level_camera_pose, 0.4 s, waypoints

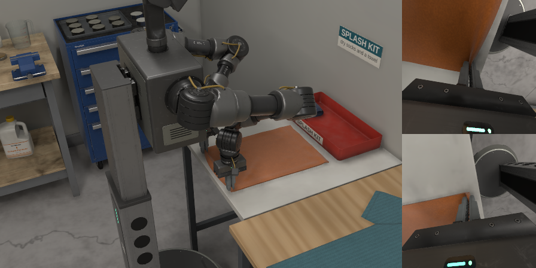R 54 1135 1336, 0 100 0, -92 0 -39, 4. L -41 1135 1576, 1 100 0, -92 0 -38, 4. Base. Camera 1990, -3 56 83, 100 5 0
R513784584500600500408500461004 L490784644501600500408500462004 B500500500

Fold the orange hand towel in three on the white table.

R514779584495600498408495462000 L490779644495600498408494462000
